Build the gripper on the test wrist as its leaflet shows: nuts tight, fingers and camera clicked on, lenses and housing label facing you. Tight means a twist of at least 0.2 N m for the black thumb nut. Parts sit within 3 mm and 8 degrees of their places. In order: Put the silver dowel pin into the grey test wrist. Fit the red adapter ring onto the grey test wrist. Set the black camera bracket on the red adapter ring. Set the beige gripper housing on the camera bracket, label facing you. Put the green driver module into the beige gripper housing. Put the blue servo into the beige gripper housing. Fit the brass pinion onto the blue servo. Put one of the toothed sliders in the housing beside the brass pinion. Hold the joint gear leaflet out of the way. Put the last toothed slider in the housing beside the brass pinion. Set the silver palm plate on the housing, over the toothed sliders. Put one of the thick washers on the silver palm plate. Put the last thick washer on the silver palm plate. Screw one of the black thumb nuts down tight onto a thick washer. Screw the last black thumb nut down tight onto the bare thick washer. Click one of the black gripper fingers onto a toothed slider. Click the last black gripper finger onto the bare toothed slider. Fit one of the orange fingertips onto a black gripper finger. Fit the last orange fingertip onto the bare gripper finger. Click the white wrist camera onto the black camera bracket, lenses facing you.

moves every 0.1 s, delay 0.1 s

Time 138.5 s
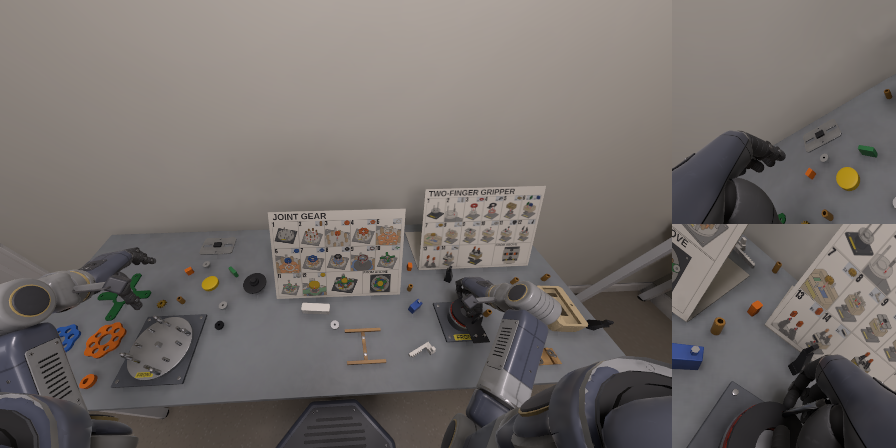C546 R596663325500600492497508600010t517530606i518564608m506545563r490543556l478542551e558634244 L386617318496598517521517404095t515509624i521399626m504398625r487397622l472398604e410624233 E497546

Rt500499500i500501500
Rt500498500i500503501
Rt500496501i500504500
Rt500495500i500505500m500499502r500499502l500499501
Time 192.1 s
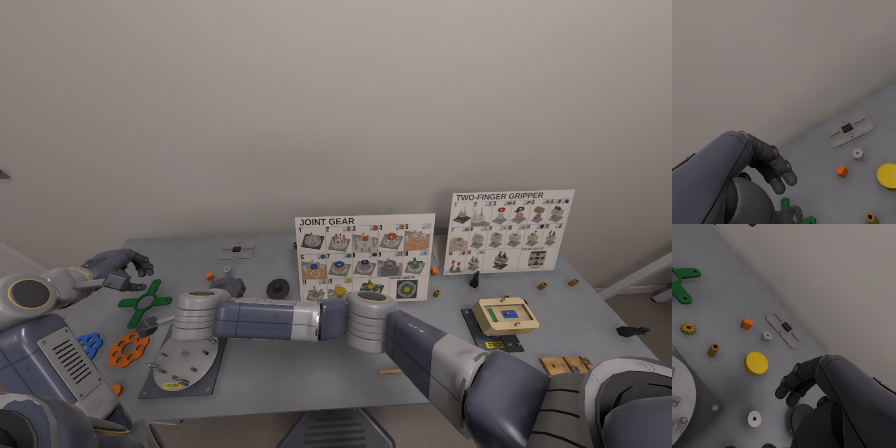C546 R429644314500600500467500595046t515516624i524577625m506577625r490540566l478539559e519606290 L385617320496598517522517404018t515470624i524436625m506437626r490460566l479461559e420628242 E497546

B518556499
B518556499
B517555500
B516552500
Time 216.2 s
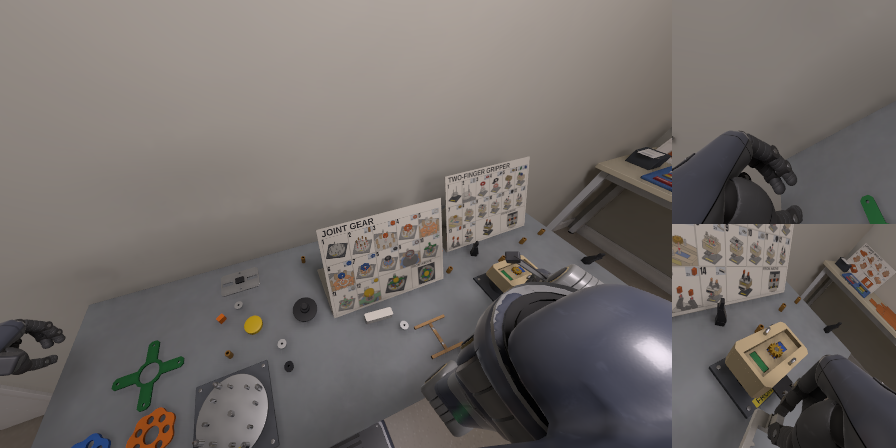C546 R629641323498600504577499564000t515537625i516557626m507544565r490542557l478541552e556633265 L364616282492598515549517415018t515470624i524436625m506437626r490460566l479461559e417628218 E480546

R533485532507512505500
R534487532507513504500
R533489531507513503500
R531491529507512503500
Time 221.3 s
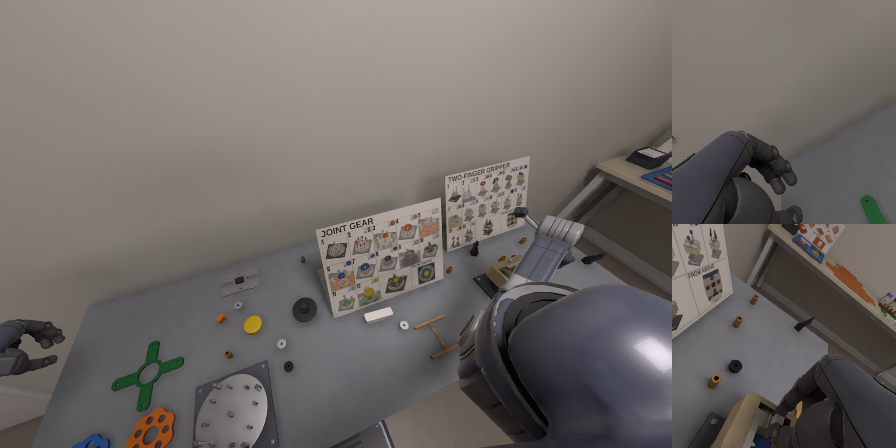C546 R653645350500600505595498531000t515537625i516557626m507544565r490542557l478541552e577621286 L364616282491598515549517415018t515470624i524436625m506437626r490460566l479461559e416628217 E480546

hold
Rt500504499i501496499
Rt501500500i500499500
Rt500498500i500501500
Rt500497500i499503500
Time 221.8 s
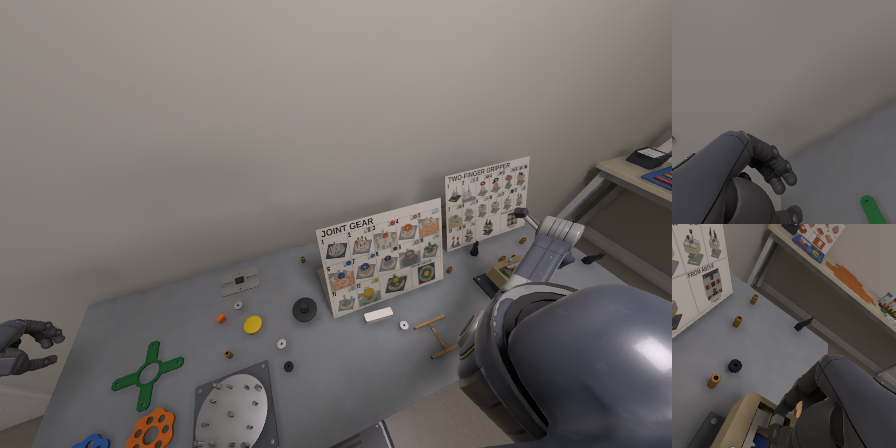C546 R653645350500600505595498531000t515536625i516558626m507544565r490542557l478541552e577621286 L364616282491598515549517415018t515470624i524436625m506437626r490460566l479461559e416628217 E480546

Rt500496500i500504500
Rt500496500i499505500m500500502r500500502l500500502
Ri500503499m500501504l500500503
Rt500499499m500500504r500499506l500500503
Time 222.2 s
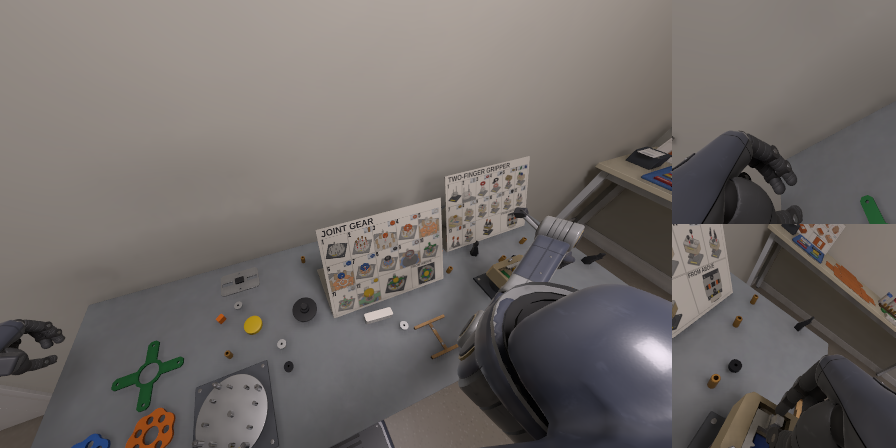C546 R653645350500600505595498531006t515532625i516561626m507544565r490542558l478541552e577621286 L364616282491598515549517415018t515470624i524436625m506437626r490460566l479461559e416628217 E480546

Rm500500504l501498505
Rr500500503l501498503
Rm500500502r500500502l501499503
Rm500500502r500500502
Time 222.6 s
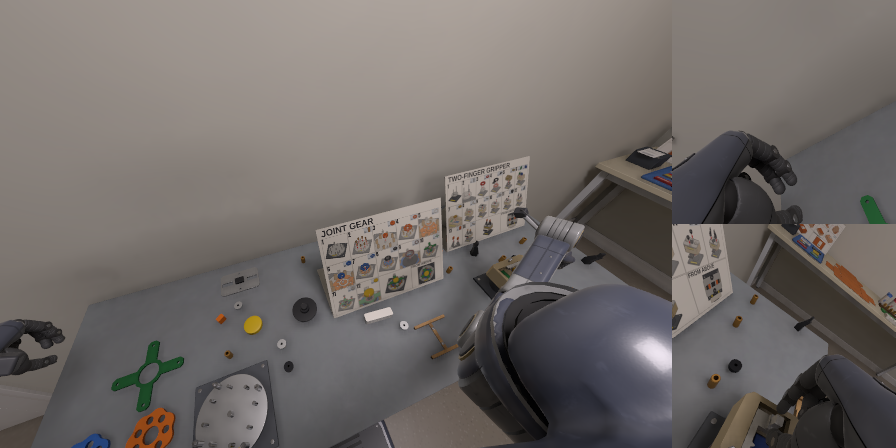C546 R653645350500600505595498531008t515531624i516563625m507544571r490541563l479539558e577621286 L364616282491598515549517415018t515470624i524436625m506437626r490460566l479461559e416628217 E480546

Rm500500502
Rl500500501
Rm500500502r500499501
R499495499 L504499502499500500500
R499488499i500499500 L511497508498501499500
R493483500500496500500e503499498 L520494516497501498500
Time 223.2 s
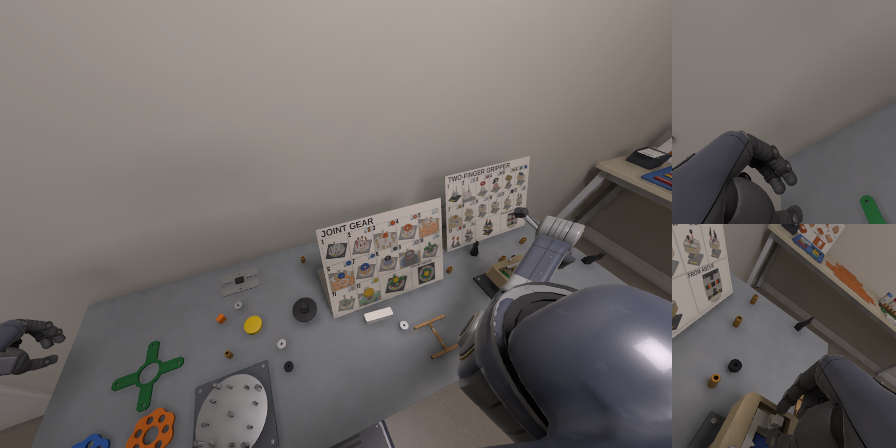C546 R653645350500600505595498531008t515531624i516563625m507544574r490540566l478539559e577621286 L364616282491599514549517415018t515470624i524436625m506437626r490460566l479461559e416628218 E480546

R481480501500490499500 L528491523495501497500
R468481501501484498500 L534489528493502496500
R458484502501480498500 L537489530492503496500
R453486502501477498500 L537489531493502496500
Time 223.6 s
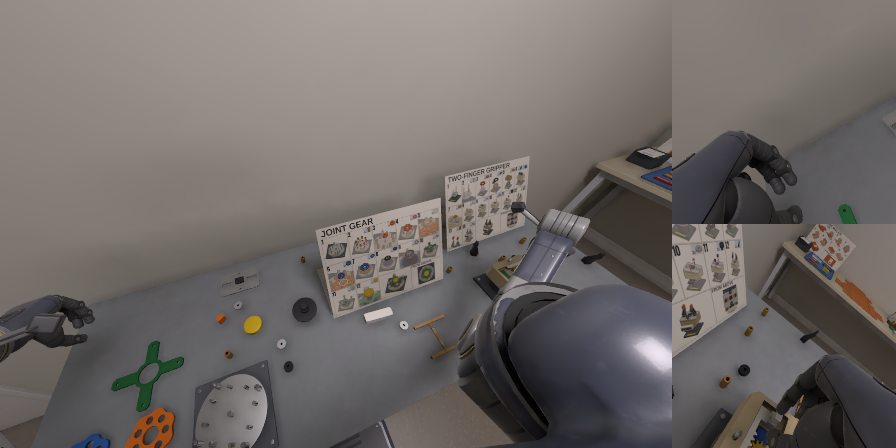C546 R645637350502600505590496544007t515531624i516562625m507544574r490540566l478539559e575623283 L376613292496600507548508412018t515470624i524436625m506437626r490460566l479461559e409625223 E480546

R452487502501476498500 L538489531493502496500
R453487502501476498500 L538489531493502496500e479478536
R453487502501476499500 L539489531493502496500
R453487502502476499500 L539488531493503496500e486473540
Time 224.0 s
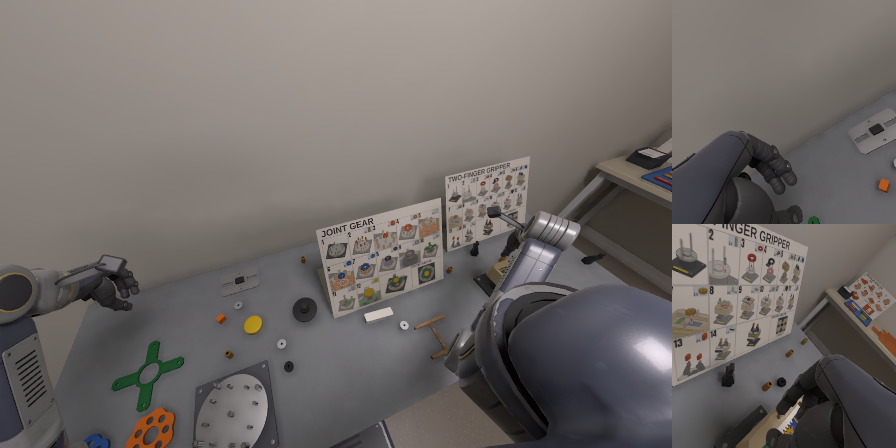C546 R625631352504600508569492572007t515531624i516562625m507544574r490540566l478539559e569627278 L393608305502600495545495411018t515470624i524436625m506437626r490460566l479461559e399616237 E480546

R453487502502476499500 L539489531493503496500e483466537
R453487502502476499500 L538489530493502496500e482460535
R452487502502476499500 L538489530493502496500e487457535
R452487502502476500500 L538489531493502496500e493455536
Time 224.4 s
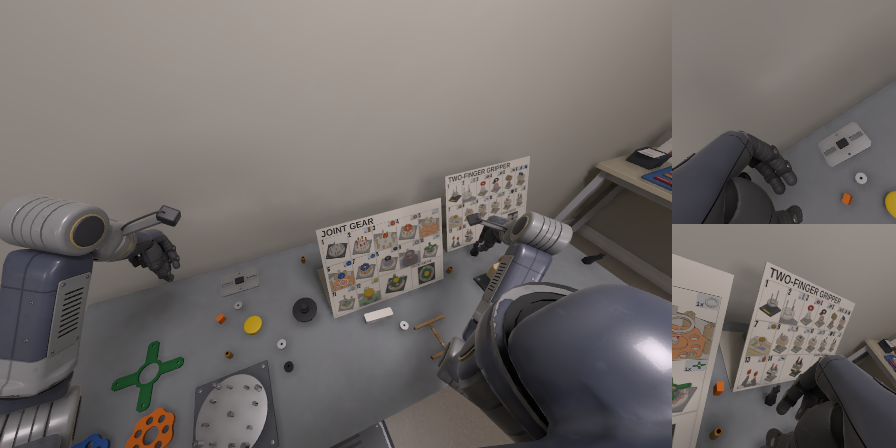C546 R604625353503599511538488592007t515531624i516562625m507544574r490540566l478539559e565630275 L411603319507598483541482411018t515470624i524436625m506437626r490460566l479461559e392602254 E480546

R453487502502476500500 L538489531493502496500e498454535
R455487502502477500500 L538489531493502496500e504452535
R458488501502479500500 L538489531493502496500e511453534
R466490501502482500500 L538489530493503496500e518455533
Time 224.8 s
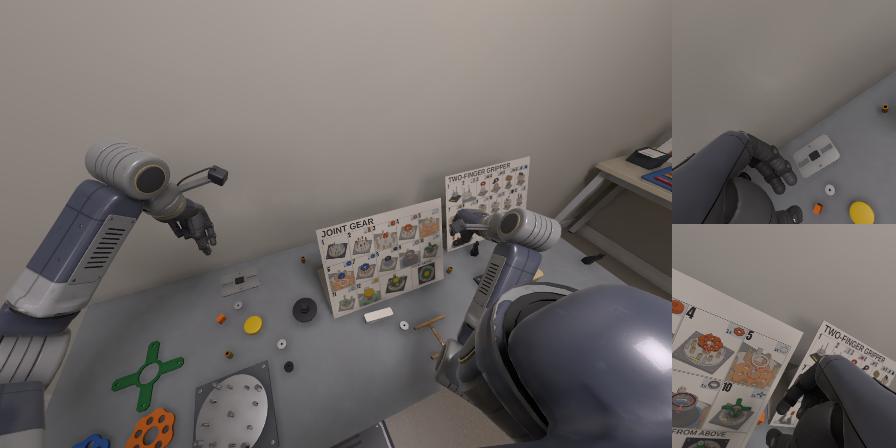C546 R583620355500599515503485599007t515531624i516562625m507544574r490540566l478539559e564630275 L428599333511595471537469412018t515470624i524436625m506437626r490460566l479461559e392581270 E480546

R476493501502487500500 L538489530493503496500e527461533
R486496500501493500500 L537489530493502496500e535471532
R494498499 L536490529494502497500e541479530
R499499499500499501500 L529492523495502498500e538486523
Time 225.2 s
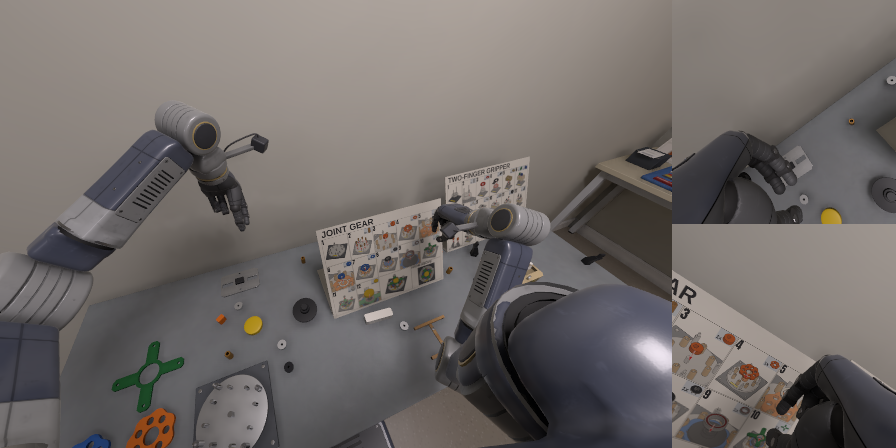C546 R571617356497599517483483597007t515531624i516562625m507544574r490540566l478539559e564630276 L445594346515590459532457416018t515470624i524436625m506437626r490460566l479461559e403564285 E480546

L520494515497501498500e527489515
R500498498 L511496508
L503498502500500499500
hold
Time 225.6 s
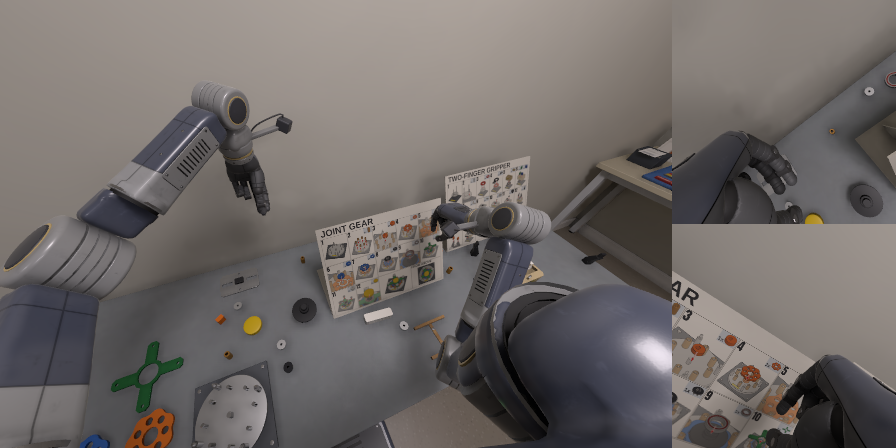C546 R571617355496599517483483597007t515531624i516562625m507544574r490540566l478539559e564629276 L455591354516587454529451418018t515470624i524436625m506437626r490460566l479461559e415558291 E480546

hold
hold
hold
hold
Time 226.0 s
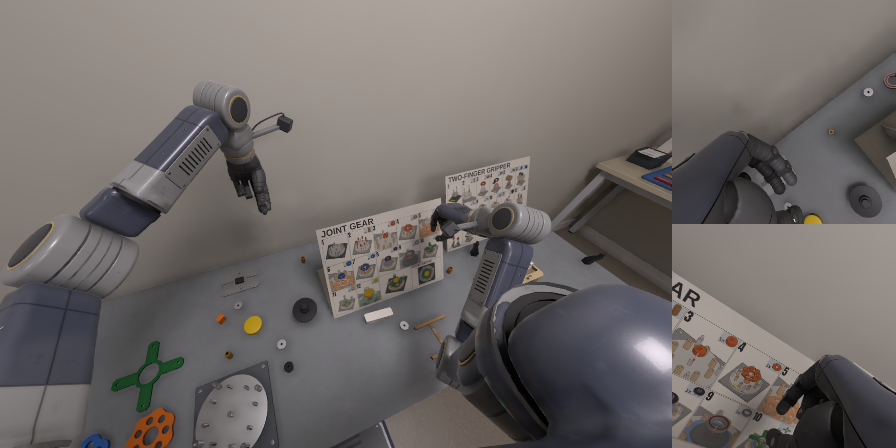C546 R571617355496599517483483597007t515531624i516562625m507544574r490540566l478539559e564629276 L455591354517587454529451418018t515470624i524436625m506437626r490460566l479461559e416558292 E480546

L498500498
hold
hold
hold
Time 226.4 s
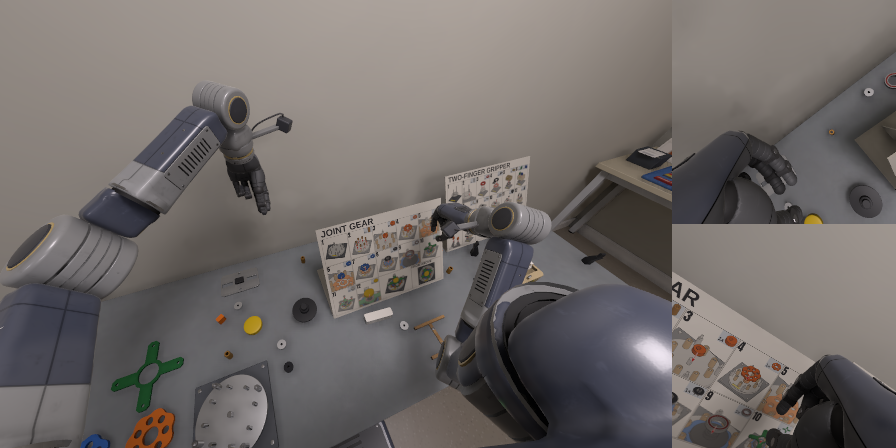C546 R571617355496598517483483597007t515531624i516562625m507544574r490540566l478539559e564629276 L455591354517587454529451418018t515470624i524436625m506437626r490460566l479461559e416559292 E480546

hold
B499495500
B498486500
B497477500
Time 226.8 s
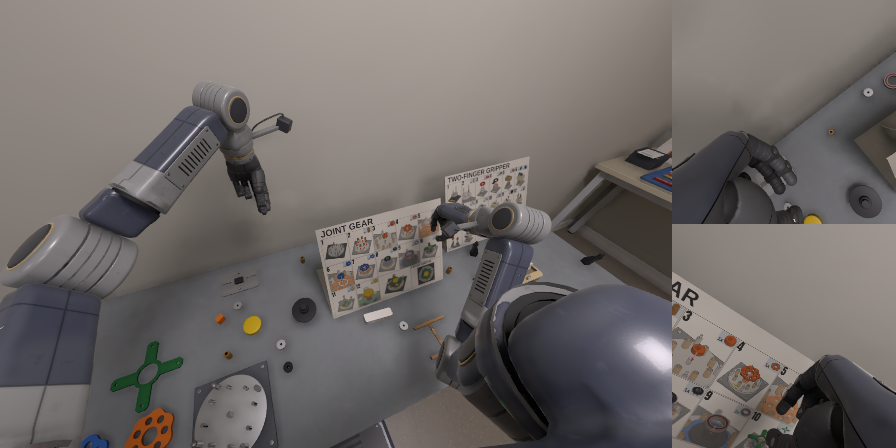C546 R571616355497598517483483597007t515531624i516562625m507544574r490540566l478539559e564629276 L455591354517587454529451418018t515470624i524436625m506437626r490460566l479461559e416559292 E480546

B495468500
B494459500
B493452500
B493448500
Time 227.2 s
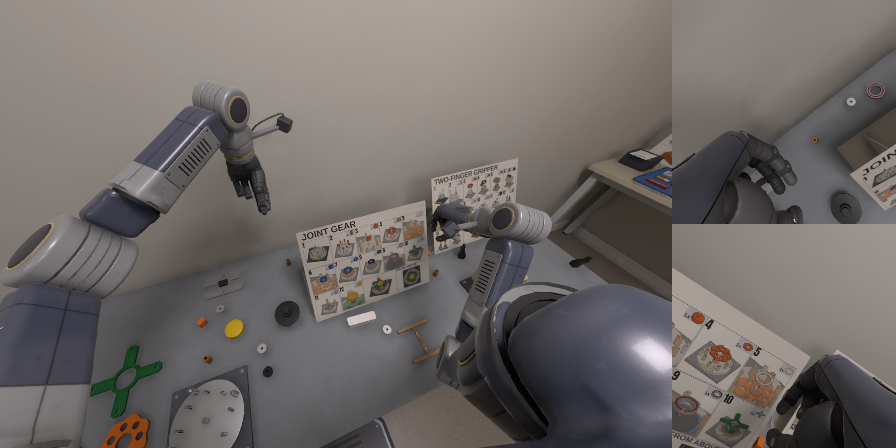C546 R571616355497598517483483597007t515531624i516562625m507544574r490540566l478539559e562629276 L455591354517587454529451418018t515470624i524436625m506437626r490460566l479461559e414559291 E480546

B492444501
B491441501
B491440500
B492442500
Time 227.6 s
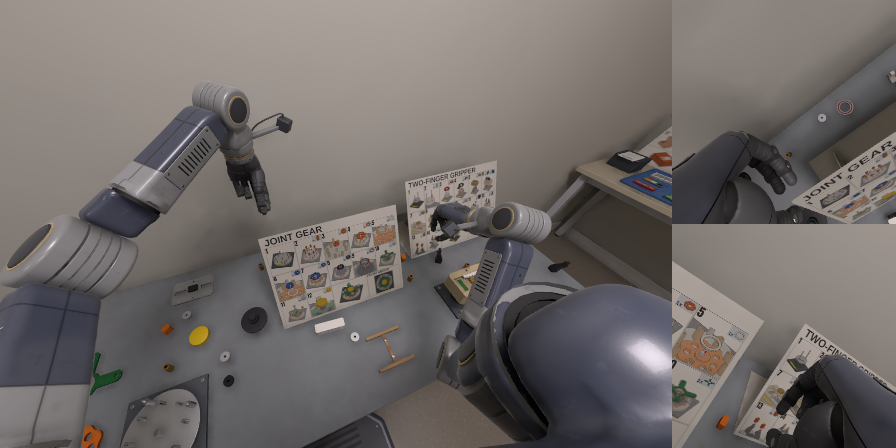C546 R571616355497599517483483597007t515531624i516562625m507544574r490540566l478539559e561629275 L455591354517587454529451418018t515470624i524436625m506437626r490460566l479461559e413559291 E480546

B492444500
B492447500
L497500498500500500500 B493453500
B494460500
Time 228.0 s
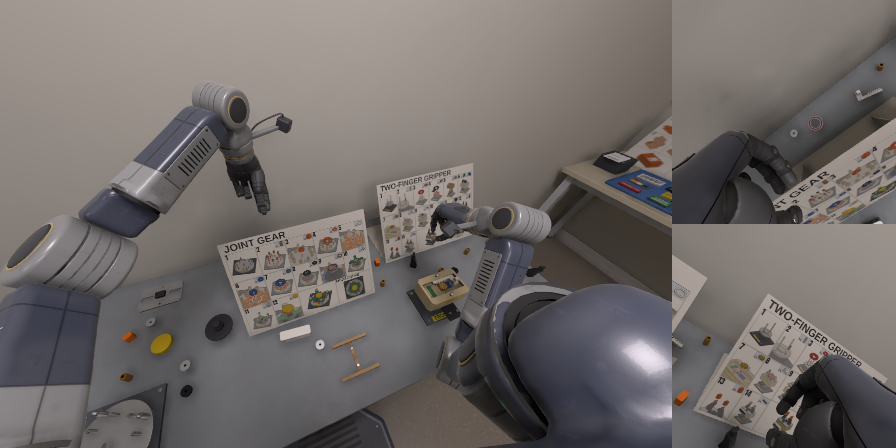C546 R571617355496598517483483597007t515531624i516562625m507544574r490540566l478539559e561629275 L455591354516587454529451418018t515470624i524436625m506437626r490460566l479461559e413559291 E480546

B495468500
B497476500
B498485500
hold
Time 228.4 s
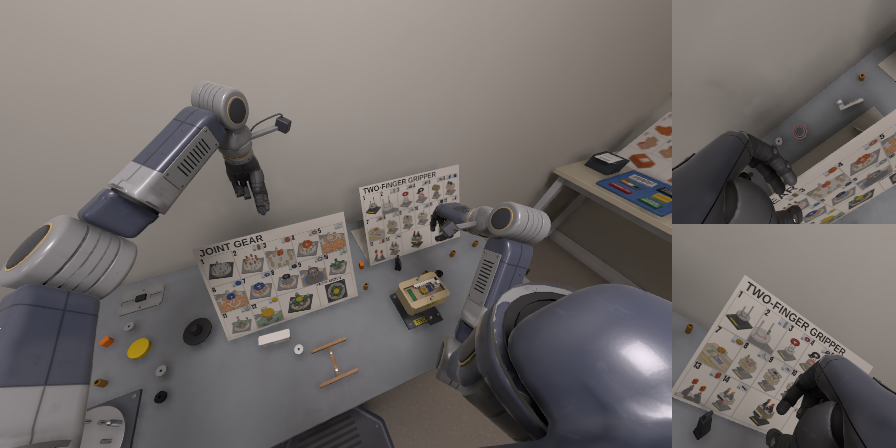C546 R570617355496598517483483597007t515531624i516562625m507544574r490540566l478539559e562629276 L454591354516587454529451418018t515470624i524436625m506437626r490460566l479461559e414559291 E480546

hold
hold
hold
hold
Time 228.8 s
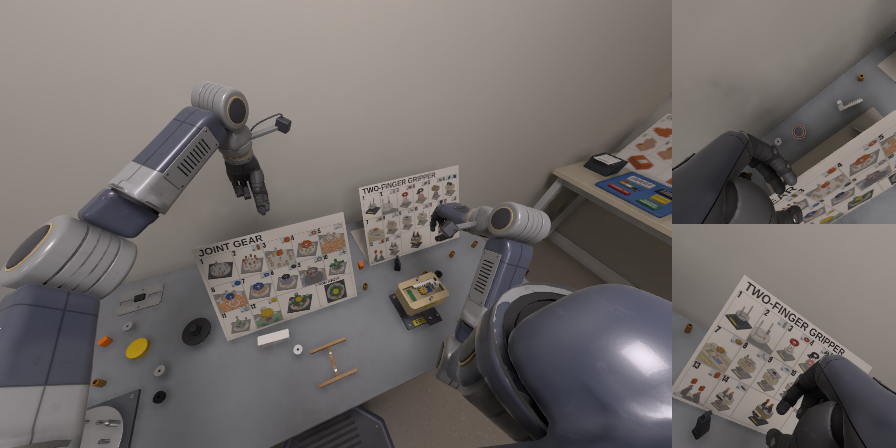C546 R571616355497598517482483597007t515531624i516562625m507544574r490540566l478539559e564629276 L455591354517587454529451418018t515470624i524436625m506437626r490460566l479461559e416559292 E480546

hold
hold
hold
hold
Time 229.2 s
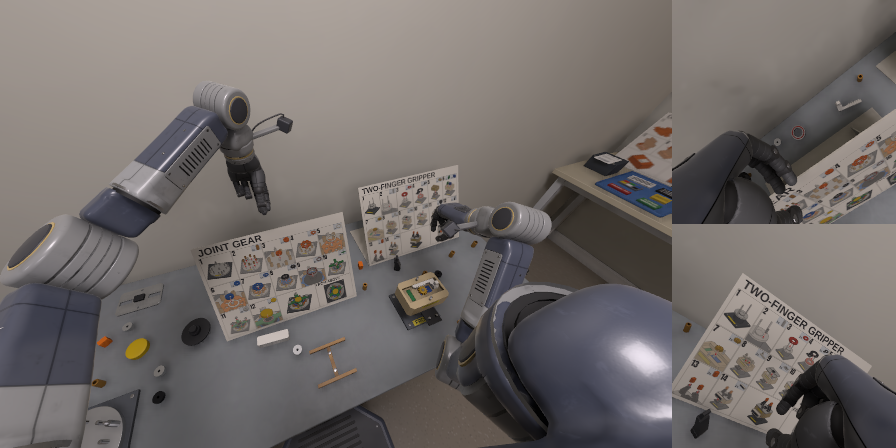C546 R571617355496598517483483597007t515531624i516562625m507544574r490540566l478539559e564629276 L455591354516587453529451418018t515470624i524436625m506437626r490460566l479461559e416558292 E480546

L498508502t500505500i500495500m500495500
L498517507t500513500i500487500m500486500
L497525511
L495528513
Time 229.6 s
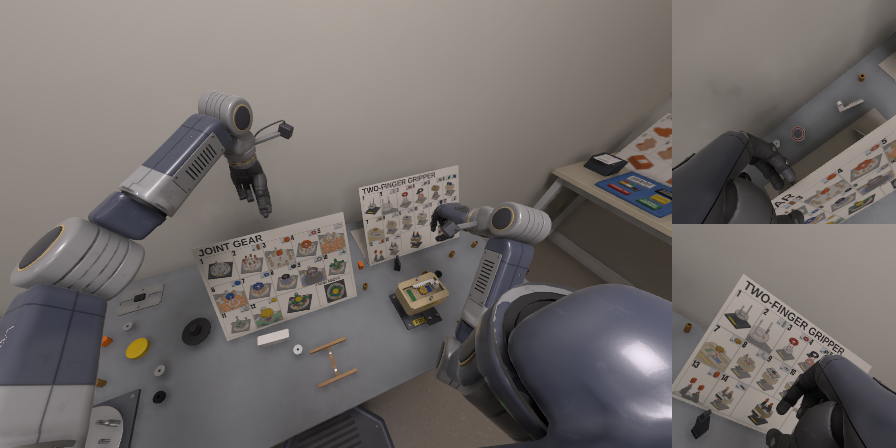C546 R571616355496598517483483597007t515531624i516562625m507544574r490540566l478539559e564629276 L455596357516587453529451418034t515478625i524428625m506428626r490460566l479461559e417560292 E480546

L496524510
L497517506
L498508502
hold
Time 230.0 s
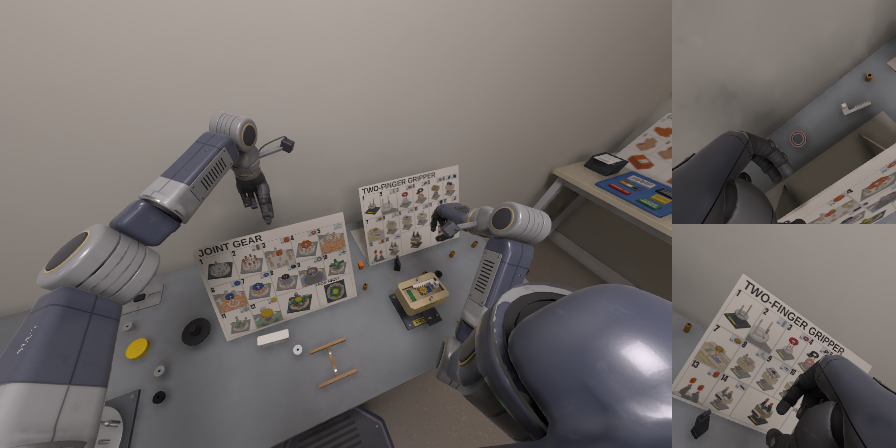C546 R571617355496598517483483597007t515531624i516562625m507544574r490540566l478539559e564629276 L453606361516587453529450418045t515483624i524424625m506423626r490460566l479461559e420564293 E480546

hold
hold
L501505496
L502511493
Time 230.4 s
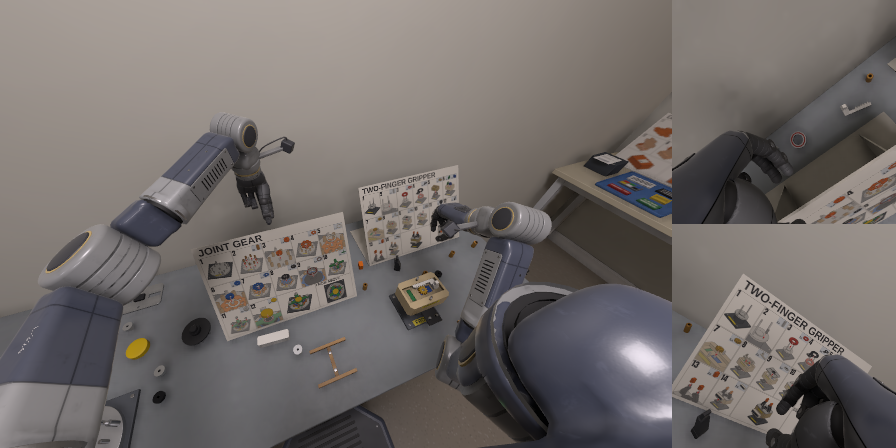C546 R571617355496598517483483597007t515531624i516562625m507544574r490540566l478539559e564629276 L453606361516587454529451418045t515483624i524424625m506423626r490460566l479461559e420565293 E480546

L502514490
L502514490
L502515490e493507496
L503514490e494508496
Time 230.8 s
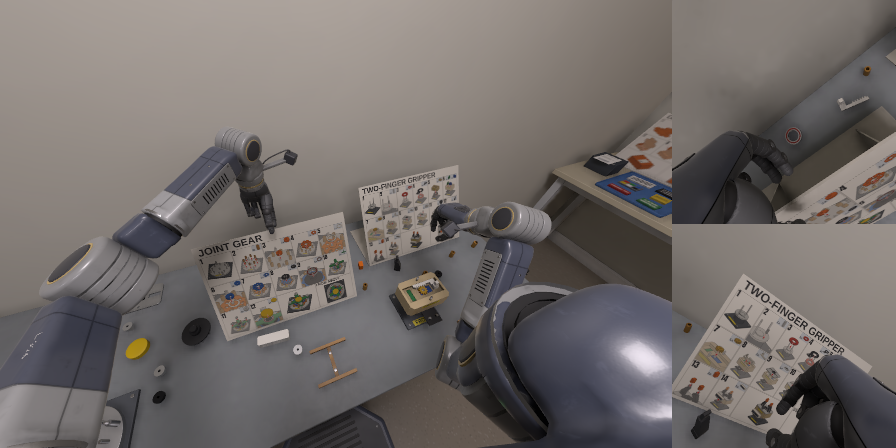C546 R571617355496598517483483597007t515531624i516562625m507544574r490540566l478539559e564629276 L455613358516587454529451418045t515483624i524424625m506423626r490460566l479461559e417569292 E480546

L502513491e496509497
L502510493
L501505496
hold
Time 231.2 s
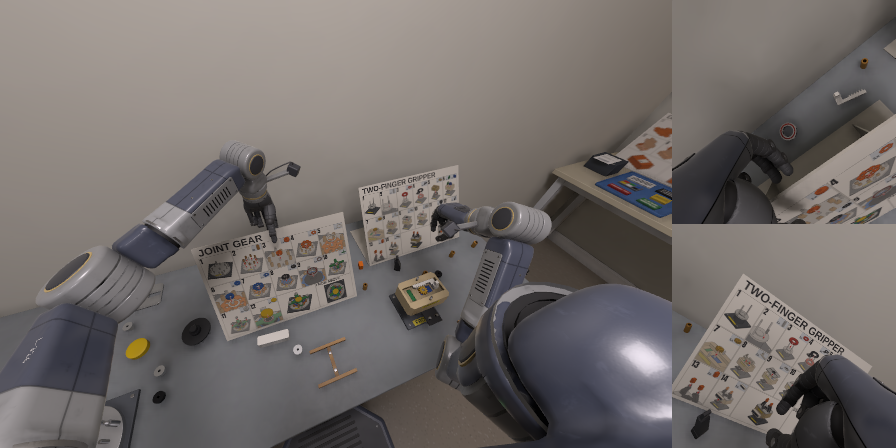C546 R571616355496598517483483597007t515531624i516562625m507544574r490540566l478539559e564629276 L456618355516587454529451418045t515483624i524424625m506423626r490460566l479461559e415572290 E480546

hold
L499499498
hold
Lt500495500i500504500m500505500
Lt500494500i500505500
Li500505500m500506500
Lt500495500i500505500m500506500
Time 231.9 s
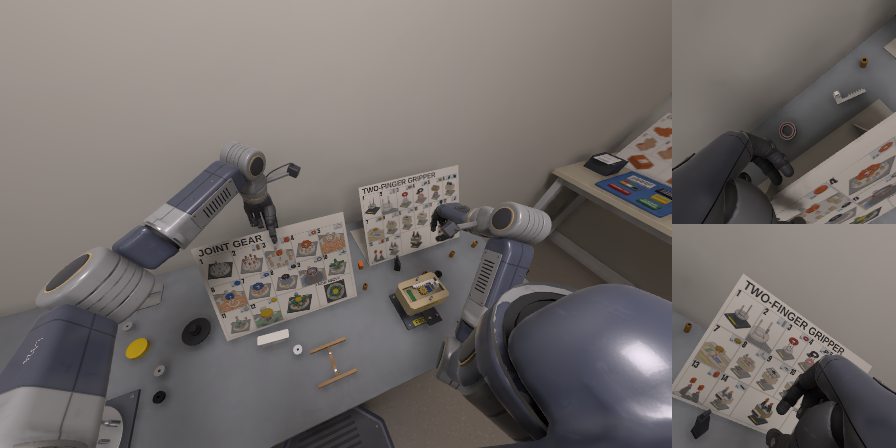C546 R571616355496598517483483597007t515531624i516562625m507544574r490540566l478539559e564629276 L456618355516587454529451418038t515480624i524427625m506426626r490460566l479461559e415573290 E480546

Lt500496500i500505500m500506500
Lt500496500i500505500m500506500
Lt500496500i500505500m500506500
Lt500496500i500505500m500506500
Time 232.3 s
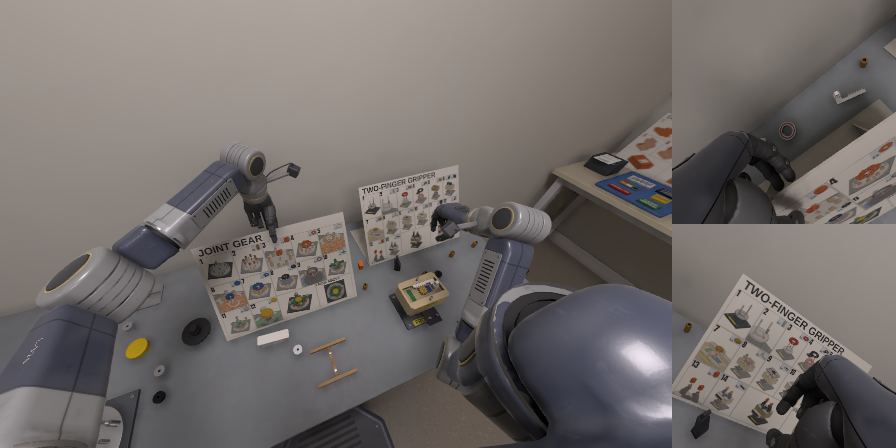C546 R571616355496598517483483597007t515531624i516562625m507544574r490540566l478539559e564629276 L456618355516587453529451418026t515474624i524433625m506433626r490460566l479461559e415573290 E480546

Lt500495500i500505500m500506500
Lt500495500i500505500m500506500
Lt500495500i500505500m500506500
Lt500495500i500505500m500506500
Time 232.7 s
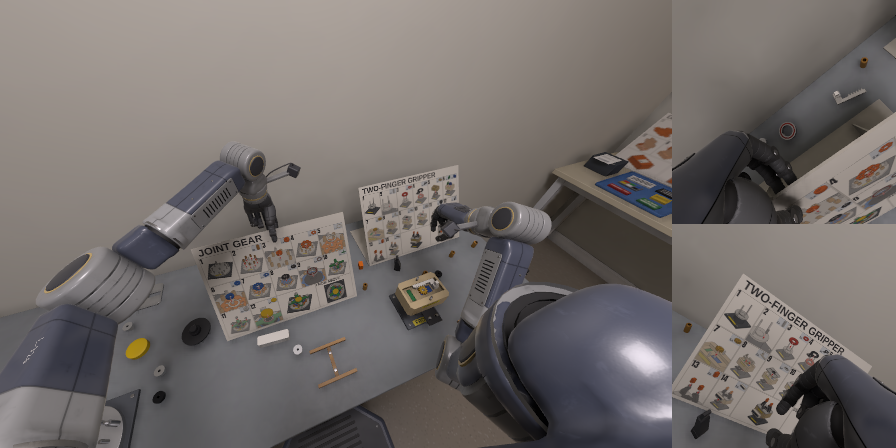C546 R571616355496598517483483597007t515531624i516562625m507544574r490540566l478539559e564629276 L456618355516587454529451418014t515469625i524439625m506441626r490460566l479461559e415573290 E480546

Lt500495500i499506500m500506500
Lt500495500i499506500m500505500
Lt500500499i500506500
Lt500496498i500502499m500502498
